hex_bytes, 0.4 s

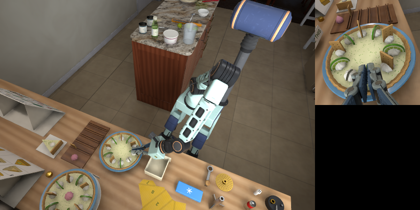R -91 905 409, -77 61 17, 22 0 98, 3. Base. Camera 979, 2 78 62, 100 -3 0

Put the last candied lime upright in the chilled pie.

7F27FC8087E9806810DE5800800800
